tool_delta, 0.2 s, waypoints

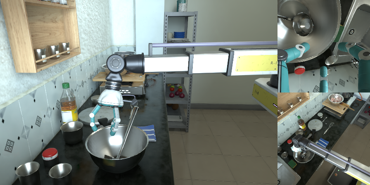R -124 384 678, -15 93 -33, -38 -37 -85, 68, tips 0 -42 147, 37 21 147, -37 21 147. Camera 589, 0 33 94, 100 1 0

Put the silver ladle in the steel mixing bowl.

R500508480502500500501t500500500i500500500m500500500
